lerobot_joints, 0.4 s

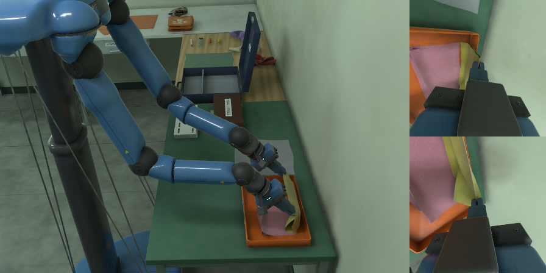R joints 9 15 78 9 -48 -102, 679 -284 104, 71 0 -71, 71 0 71, 2. L joints -34 32 51 -32 -48 138, 680 -82 103, 71 0 -71, 71 -1 71, 2. Torso joints 805. Base. Camera 453 -1264 1070, -4 83 -56, 100 1 -5
{"right_j1.pos": 8.8, "right_j2.pos": 14.6, "right_j3.pos": 77.6, "right_j4.pos": 8.5, "right_j5.pos": -47.8, "right_j6.pos": -102.2, "right_grip.pos": 2, "left_j1.pos": -34.0, "left_j2.pos": 31.8, "left_j3.pos": 50.5, "left_j4.pos": -32.3, "left_j5.pos": -47.6, "left_j6.pos": 138.3, "left_grip.pos": 2, "t1.pos": 805.2, "forward.pos": 0.0, "left.pos": 0.0, "turn_left.pos": 0.0}

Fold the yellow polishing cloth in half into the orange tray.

{"right_j1.pos": 9.2, "right_j2.pos": 11.7, "right_j3.pos": 78.6, "right_j4.pos": 9.1, "right_j5.pos": -46.0, "right_j6.pos": -103.1, "right_grip.pos": 4, "left_j1.pos": -35.1, "left_j2.pos": 29.3, "left_j3.pos": 51.7, "left_j4.pos": -33.7, "left_j5.pos": -47.0, "left_j6.pos": 140.7, "left_grip.pos": 4, "t1.pos": 805.2, "forward.pos": 0.0, "left.pos": 0.0, "turn_left.pos": 0.0}
